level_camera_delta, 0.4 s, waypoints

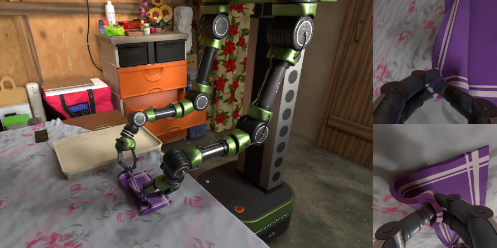R -258 665 970, 19 85 -49, 96 -6 28, 0, tips 0 -3 145, 12 5 147, -12 7 147. L -159 647 770, -76 63 15, 63 66 40, 0, tips 0 5 144, 12 -3 147, -12 -3 147. Base. Camera 1192, 0 41 91, 100 0 0

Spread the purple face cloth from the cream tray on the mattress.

R515515512500500500500t500528481i500477488m500476487 L529525515499500500500t500475484i500523487m500523487 B500500500
